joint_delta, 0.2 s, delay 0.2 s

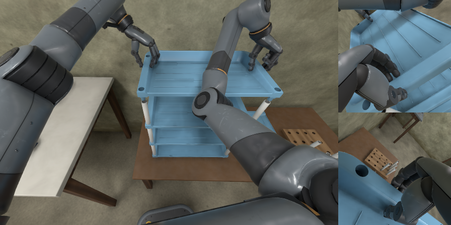R joints 71 0 56 67 -85 -105 53, 559 -469 1087, -12 3 -99, -23 -97 0, 30, tips 15 20 123, 25 65 125, 6 67 125, -14 43 56. L joints 94 20 -53 33 114 -96 -62, 647 -10 1102, -12 1 -99, 22 97 -1, 26, tips 21 -27 123, 26 -69 123, 6 -71 123, -15 -70 120. Torso joints 648. Base. Head -10 50. Camera 127 -14 1398, 63 -11 -77, -18 -98 0

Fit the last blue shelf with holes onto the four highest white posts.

R500501501498501499500485t509553473i498472488m500473485r500500500 L501499494503494504507485t508452471i498524491m500513495r500506499 B500500500
